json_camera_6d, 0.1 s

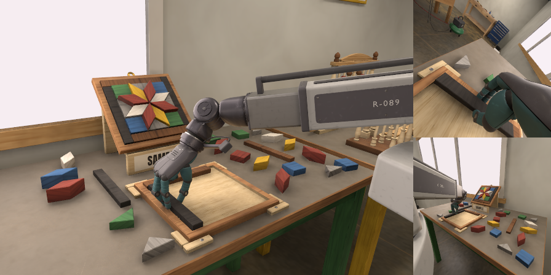R -83 154 757, -5 94 34, -81 16 -56, 22, tips 15 28 122, 23 65 123, 6 65 123, -8 28 65, -17 31 57. Base. Camera 1281, 5 -94 -34
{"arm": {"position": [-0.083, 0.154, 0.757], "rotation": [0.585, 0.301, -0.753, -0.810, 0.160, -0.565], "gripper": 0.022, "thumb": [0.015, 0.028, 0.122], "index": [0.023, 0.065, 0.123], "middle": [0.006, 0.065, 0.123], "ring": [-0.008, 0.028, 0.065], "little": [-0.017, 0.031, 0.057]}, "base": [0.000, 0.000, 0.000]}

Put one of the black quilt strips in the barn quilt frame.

{"arm": {"position": [-0.083, 0.154, 0.757], "rotation": [0.585, 0.301, -0.753, -0.810, 0.160, -0.565], "gripper": 0.008, "thumb": [0.016, 0.042, 0.118], "index": [0.022, 0.057, 0.122], "middle": [0.006, 0.057, 0.120], "ring": [-0.008, 0.028, 0.064], "little": [-0.016, 0.030, 0.059]}, "base": [0.000, 0.000, 0.000]}
